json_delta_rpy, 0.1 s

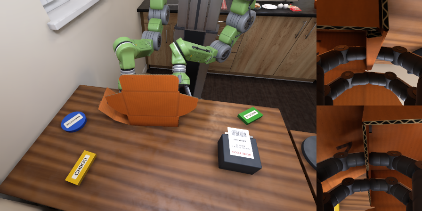R 564 -155 55, 30 8 -95, -28 96 -1, 0, tips 19 -8 129, 18 6 130, -18 6 127, -18 -5 127. L 519 60 76, 70 22 -68, -30 95 0, 4, tips 19 11 131, 18 -9 130, -18 -5 128, -18 5 129. Base. Camera 945 148 597, -59 -26 -76, -35 93 -4

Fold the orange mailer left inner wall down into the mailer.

{"left": {"position": {"x": -0.1, "y": 0.0, "z": -2.9}, "grip": 0.00, "thumb": {"thumb_x": -0.6, "thumb_y": 1.9, "thumb_z": 2.2}, "index": {"index_x": 0.0, "index_y": -3.1, "index_z": 3.4}, "middle": {"middle_x": 0.0, "middle_y": -2.6, "middle_z": 3.1}, "ring": {"ring_x": 0.0, "ring_y": 2.8, "ring_z": 3.3}}}
